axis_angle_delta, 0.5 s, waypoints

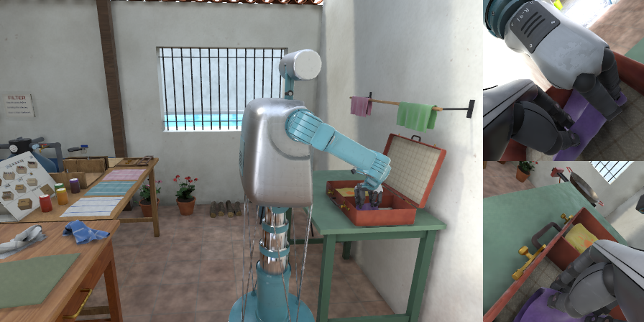R 449 79 73, 0 0 -100, 1 100 0, 3, tips 15 32 125, 22 50 126, 5 52 126. L 523 79 73, 0 0 -100, 0 100 0, 1, tips 16 -33 125, 22 -50 126, 4 -48 126. Base. Camera -269 -1193 682, 9 96 -27, 100 -9 0

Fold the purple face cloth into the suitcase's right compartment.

right position: 0.0 0.5 -0.6; rotation: -0.09 -0.99 0.12 0.1; gripper: 0.0; thumb: 0.3 3.2 -1.3; index: -0.4 -2.1 -1.0; middle: 0.0 -1.1 -0.6
left position: 0.0 0.6 -0.7; rotation: 0.08 0.13 -0.99 0.2; gripper: 0.0; thumb: 0.3 -3.1 -1.4; index: -0.4 2.1 -1.0; middle: 0.1 1.0 -0.5
